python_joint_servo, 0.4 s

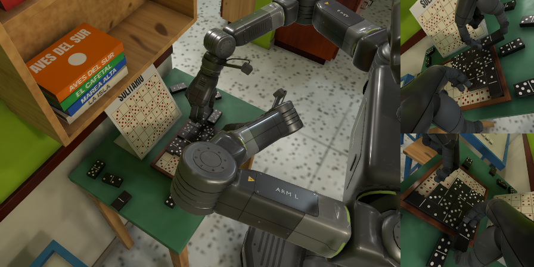R joints 92 47 -90 99 100 -55 -29, 500 -130 58, -2 -5 -100, 24 97 -5, 51, tips 15 13 124, 23 79 125, 6 79 125, -10 43 56, -22 42 50. L joints 111 6 -110 125 58 -89 127, 376 -30 66, -1 1 -100, -100 -6 1, 64, tips 15 -7 125, 24 -86 125, 6 -86 125, -10 -40 66, -21 -39 59. Torso joints 185. Base. Camera 301 473 877, 19 -53 -83, -94 -34 0
right.servo_j([1.602, 0.822, -1.572, 1.730, 1.751, -0.961, -0.508])
right.gripper.move(0.051)
right.move_thumb(0.015, 0.013, 0.124)
right.move_index(0.023, 0.079, 0.125)
right.move_middle(0.006, 0.079, 0.125)
right.move_ring(-0.010, 0.043, 0.056)
right.move_little(-0.022, 0.042, 0.050)
left.servo_j([1.937, 0.103, -1.923, 2.173, 1.017, -1.550, 2.212])
left.gripper.move(0.064)
left.move_thumb(0.015, -0.007, 0.125)
left.move_index(0.024, -0.086, 0.125)
left.move_middle(0.006, -0.086, 0.125)
left.move_ring(-0.010, -0.040, 0.066)
left.move_little(-0.021, -0.039, 0.059)
torso.move(0.185)
base.move(0.000, 0.000, 0.000)

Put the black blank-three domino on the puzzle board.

right.servo_j([1.638, 0.477, -1.598, 1.480, 1.697, -0.986, -0.392])
right.gripper.move(0.036)
right.move_thumb(0.016, 0.028, 0.122)
right.move_index(0.023, 0.070, 0.124)
right.move_middle(0.006, 0.072, 0.124)
right.move_ring(-0.010, 0.042, 0.056)
right.move_little(-0.021, 0.042, 0.051)
left.servo_j([1.945, 0.106, -1.925, 2.203, 0.991, -1.532, 2.180])
left.move_thumb(0.015, -0.008, 0.125)
left.move_middle(0.006, -0.086, 0.126)
left.move_ring(-0.010, -0.040, 0.065)
